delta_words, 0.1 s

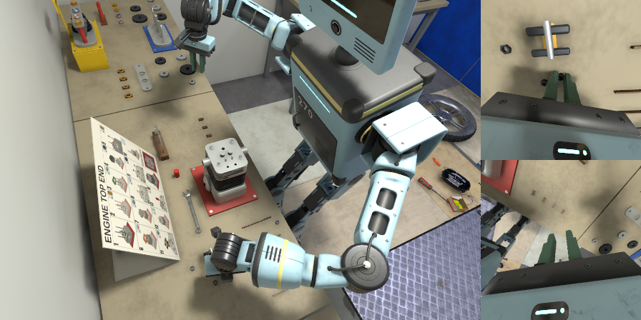R -97 638 863, 1 100 0, -93 1 37, 21. L 26 906 231, 0 100 0, 99 0 14, 12. Base. Camera 920, 7 81 59, 100 -8 0

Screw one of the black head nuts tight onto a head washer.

R right 0 L right 0 close 12 B500500500
